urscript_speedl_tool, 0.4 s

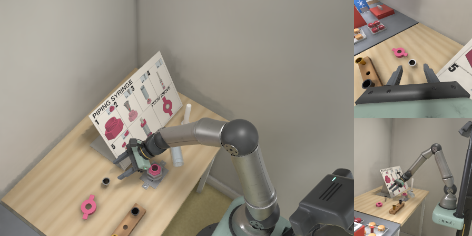R -120 1191 551, -74 62 -28, -36 0 93, 56. Camera 1300, 7 83 55, 100 -8 0

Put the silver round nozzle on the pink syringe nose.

speedl(in_tool([0.009, -0.007, 0.037, 0.07, 0.07, -0.05]), a=5)
rq_move(125)
